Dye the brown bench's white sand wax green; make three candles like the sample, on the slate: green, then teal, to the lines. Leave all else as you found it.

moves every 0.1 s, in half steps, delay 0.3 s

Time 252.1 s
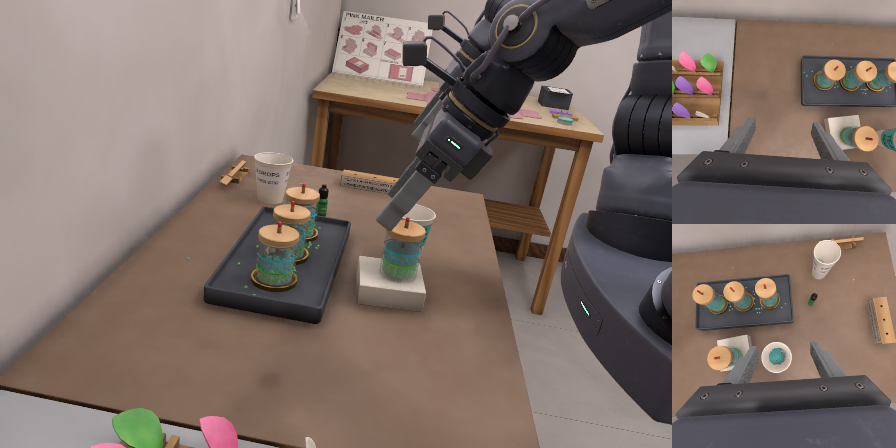C523 R542562503453588507514500599075e631463513 L525563411453588510520500598080e605464372

hold
L502498500
hold
hold
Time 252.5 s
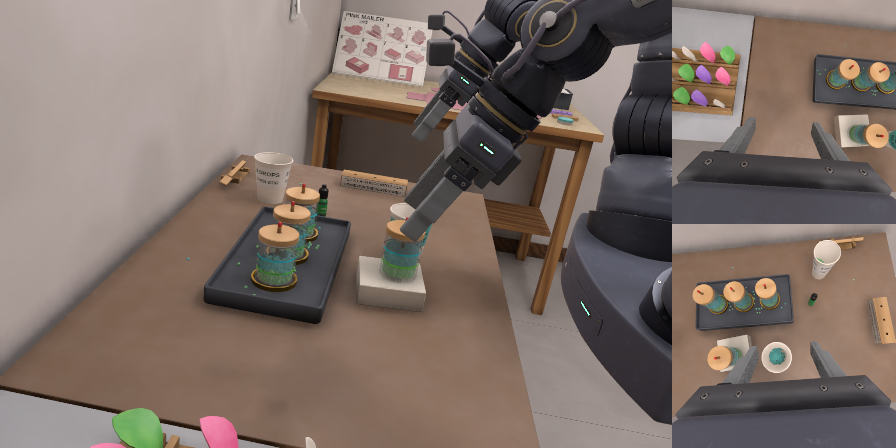C523 R542562503453588507514499599075e631463513 L528562404453588507514500599080e610464367

hold
hold
hold
hold
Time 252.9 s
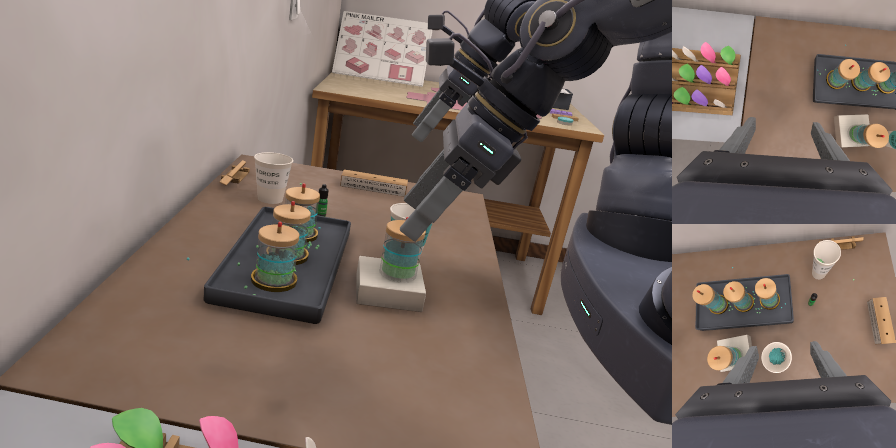C523 R542562503453588507514499599075e631463513 L528562404453588507514500599080e610464367

hold
hold
hold
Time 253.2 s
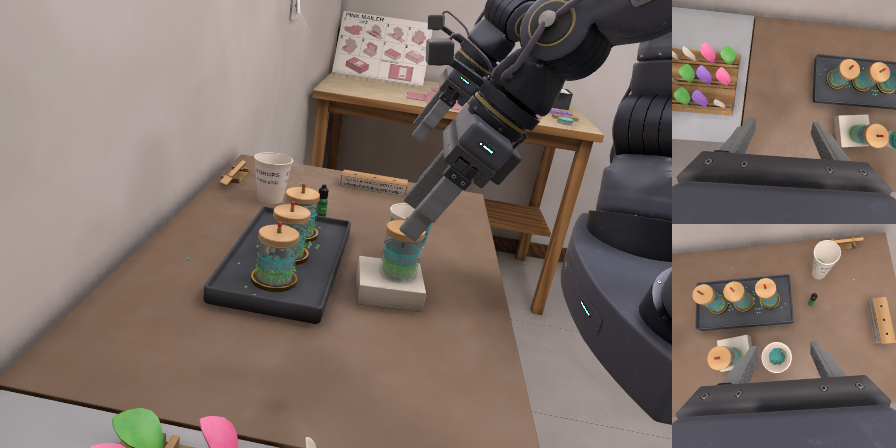C523 R542562503453588507514499599075e631463513 L528562404453588507515500599080e610464367

hold
L504498501
done
